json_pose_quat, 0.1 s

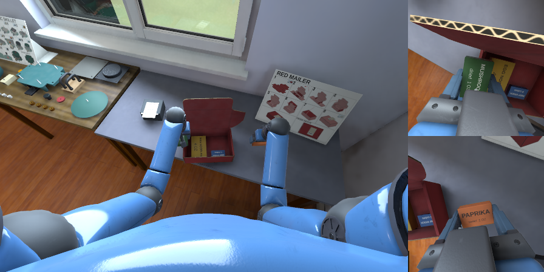R 504 -295 122, 29 0 -96, 0 -100 0, 70. L 545 93 114, 17 1 -98, 6 -100 0, 58. Base. Head -2 59. Camera 98 -3 867, 51 -2 -86, -4 -100 0
{"right": {"position": [0.504, -0.295, 0.122], "rotation": [0.000, 0.989, 0.001, 0.147], "gripper": 0.070}, "left": {"position": [0.545, 0.093, 0.114], "rotation": [0.003, -0.996, -0.028, -0.088], "gripper": 0.058}, "base": [0.000, 0.000, 0.000], "head": [-0.040, 1.035]}

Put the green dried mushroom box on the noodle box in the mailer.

{"right": {"position": [0.504, -0.294, 0.122], "gripper": 0.069}, "left": {"position": [0.546, 0.045, 0.117], "rotation": [0.000, -0.996, -0.002, -0.088], "gripper": 0.056}}
